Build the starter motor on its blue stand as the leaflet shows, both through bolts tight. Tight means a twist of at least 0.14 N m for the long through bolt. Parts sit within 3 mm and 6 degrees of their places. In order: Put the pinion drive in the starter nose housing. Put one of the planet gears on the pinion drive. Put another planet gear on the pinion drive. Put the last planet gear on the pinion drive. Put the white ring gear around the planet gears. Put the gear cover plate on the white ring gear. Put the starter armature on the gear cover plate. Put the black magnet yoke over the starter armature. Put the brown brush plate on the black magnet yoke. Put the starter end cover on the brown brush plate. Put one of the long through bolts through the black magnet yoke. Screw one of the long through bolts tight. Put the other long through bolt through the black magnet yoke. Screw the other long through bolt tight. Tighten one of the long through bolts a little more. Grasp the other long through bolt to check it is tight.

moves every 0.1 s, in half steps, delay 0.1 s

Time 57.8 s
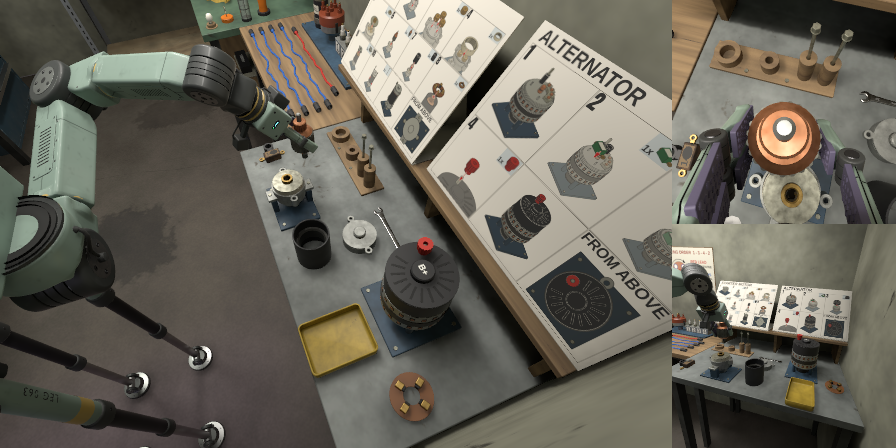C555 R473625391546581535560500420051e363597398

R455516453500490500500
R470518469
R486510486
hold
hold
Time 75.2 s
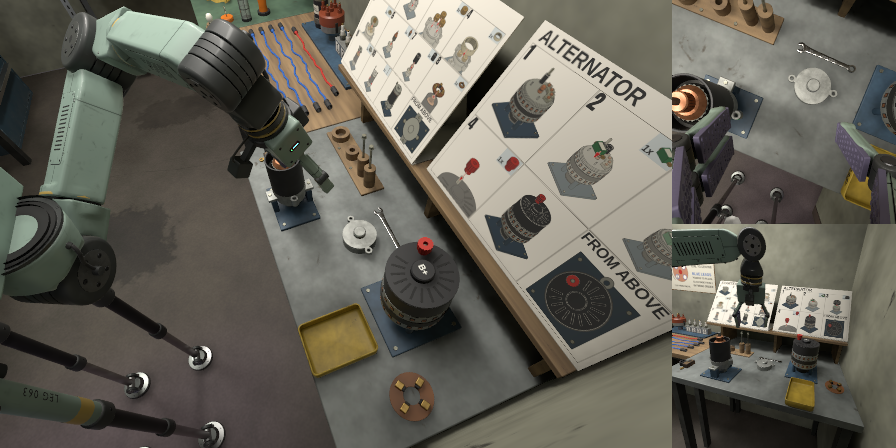C555 R483607351525593526570501428088e397574390

R554514404489496509500e612506466
R552520405491496508500e607514463
R552524408490496507500
R550526409490496507500
R552532408490496507500
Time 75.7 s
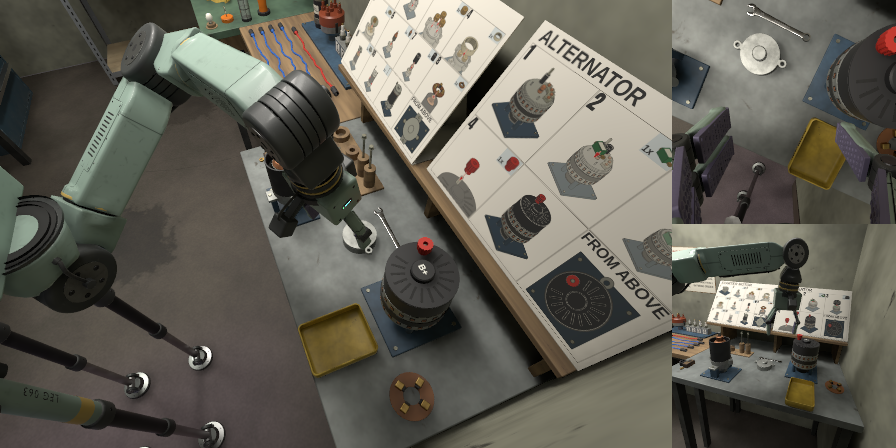C555 R498612325515597518573501431088e426574380

R551536411490498507500
R550540412490498507500
R550544412490496507500
R549550415490496507500
R549554415489496505500
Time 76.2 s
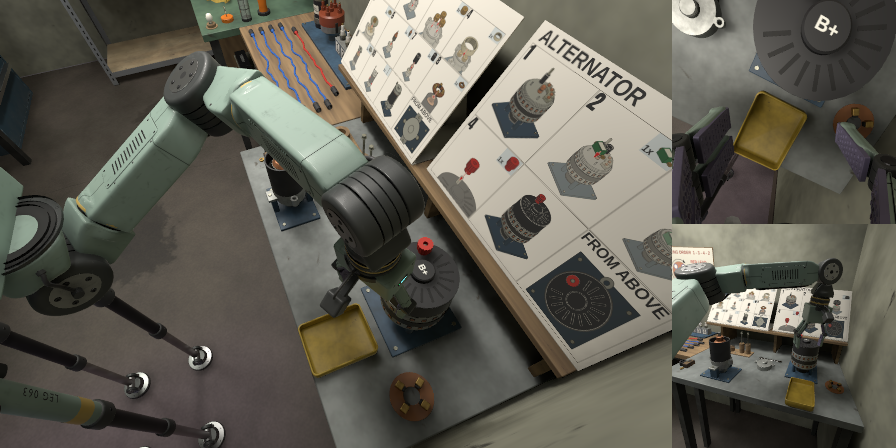C555 R511622302507599511575502434088e447577364

R546558421491496504500
R543566424491498504500
R541574427492498506500
R536578438492498503500
R528582452494498502500
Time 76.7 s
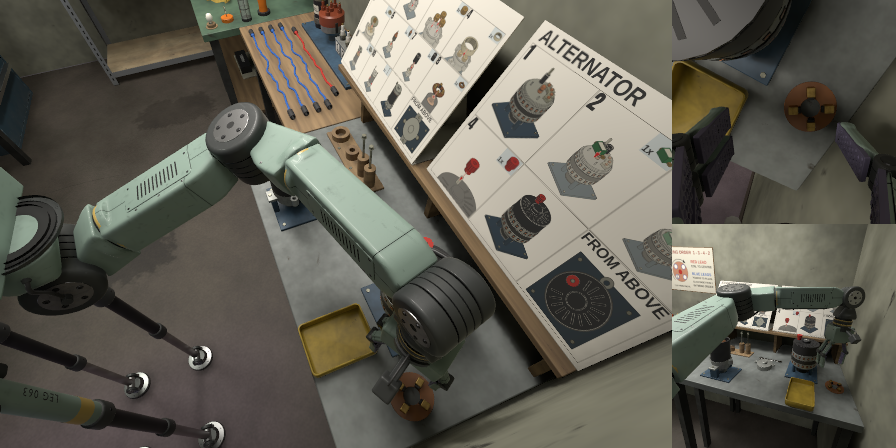C555 R522640281500600503577502436088e462588348

R522582464494498502500
R514568481
R507548493
R502524499
hold
